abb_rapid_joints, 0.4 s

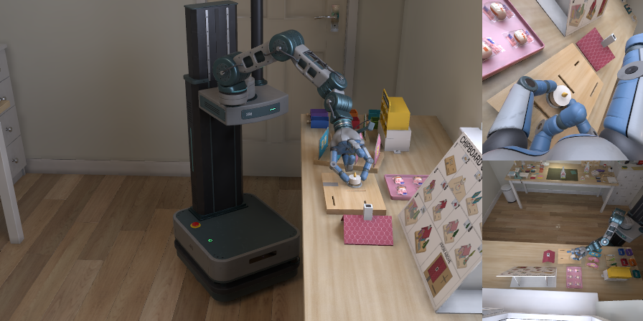R joints 36 -61 55 77 34 7 122, 817 -13 45, 71 -28 -65, -40 -92 -4, 33, tips 0 -28 158, 125 0 136, 0 24 158, 24 0 98. Torso joints 542. Base. Camera 2066 -1106 856, -79 44 -42, 49 87 -2
MoveAbsJ [35.9,-60.9,55.5,76.8,33.9,7.4,122.3], vmax, fine, tool0;
g_MoveTo 32.7;
Set_thumb [0.0,-28.1,158.5];
Set_index [125.4,0.0,136.3];
Set_middle [0.0,23.6,157.7];
Set_ring [23.8,0.0,98.4];
Set_torso [541.7];
Set_base [0.0,0.0,0.0];

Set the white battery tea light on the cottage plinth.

MoveAbsJ [36.0,-60.9,56.3,76.9,33.7,6.5,122.9], vmax, fine, tool0;
g_MoveTo 18.1;
Set_thumb [0.0,-21.1,156.0];
Set_index [125.9,0.0,135.7];
Set_middle [0.0,14.9,154.1];
Set_ring [23.8,0.0,98.2];
